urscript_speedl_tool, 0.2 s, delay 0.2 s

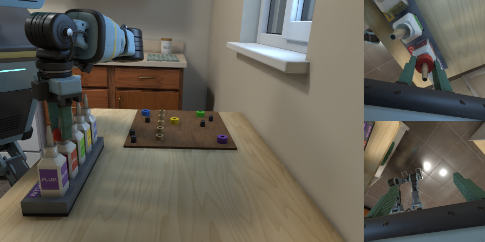R -540 112 454, 0 100 0, -60 0 -80, 110. L -254 230 580, -1 100 1, 77 1 -64, 33. Base. Camera 1153, 1 32 95, 100 -4 0

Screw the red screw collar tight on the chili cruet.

speedl(in_tool([0.000, 0.000, 0.000, 0.00, 0.00, 0.00]), a=5) # right
rq_move(0) # right
speedl(in_tool([-0.001, -0.001, 0.001, -0.03, -0.02, 2.22]), a=5) # left
rq_move(211) # left
set_base([0.000, 0.000, 0.00])
